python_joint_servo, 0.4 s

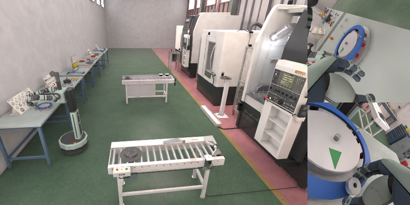R joints 93 6 26 29 -34 -94 -103, 560 -116 911, 0 0 -100, -76 65 0, 35, tips 12 16 104, 20 63 106, 5 63 105, -8 33 56. L joints 132 52 39 112 30 -35 -111, 427 187 970, 0 0 -100, -1 100 0, 35, tips 12 -16 104, 20 -63 105, 5 -63 105, -8 -34 55. Torso joints 737. Base. Camera -1189 3054 2307, -12 -91 -41, -99 12 1
right.servo_j([1.622, 0.099, 0.455, 0.508, -0.589, -1.633, -1.794])
right.gripper.move(0.035)
right.move_thumb(0.012, 0.016, 0.104)
right.move_index(0.020, 0.063, 0.106)
right.move_middle(0.005, 0.063, 0.105)
right.move_ring(-0.008, 0.033, 0.056)
left.servo_j([2.296, 0.915, 0.681, 1.962, 0.532, -0.609, -1.940])
left.gripper.move(0.035)
left.move_thumb(0.012, -0.016, 0.104)
left.move_index(0.020, -0.063, 0.105)
left.move_middle(0.005, -0.063, 0.105)
left.move_ring(-0.008, -0.034, 0.055)
torso.move(0.737)
base.move(0.000, 0.000, 0.000)

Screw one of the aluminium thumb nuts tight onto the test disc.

right.servo_j([1.587, 0.064, 0.473, 0.422, -0.545, -1.722, -1.888])
right.move_thumb(0.012, 0.015, 0.104)
right.move_index(0.020, 0.063, 0.105)
right.move_middle(0.006, 0.063, 0.106)
right.move_ring(-0.008, 0.034, 0.055)
left.servo_j([2.296, 0.914, 0.681, 1.961, 0.532, -0.610, -1.940])
left.move_thumb(0.012, -0.015, 0.104)
left.move_ring(-0.008, -0.034, 0.056)
